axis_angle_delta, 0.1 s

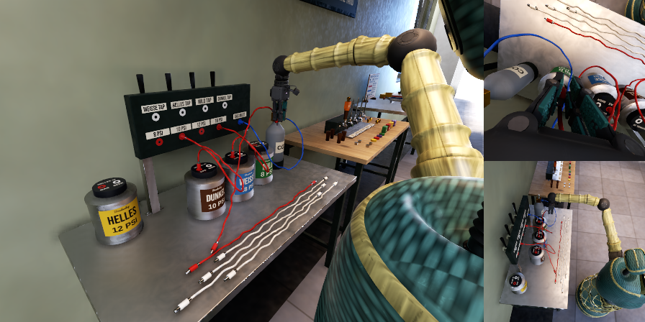R 812 -564 387, 6 -7 -100, -17 98 -8, 14. Base. Camera 81 315 638, 69 -60 -39, -66 -75 0

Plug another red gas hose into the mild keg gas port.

position: 4.9 1.2 -1.6; rotation: 0.47 -0.85 -0.22 13.2; gripper: 0.0
base: 0.0 0.0 0.0
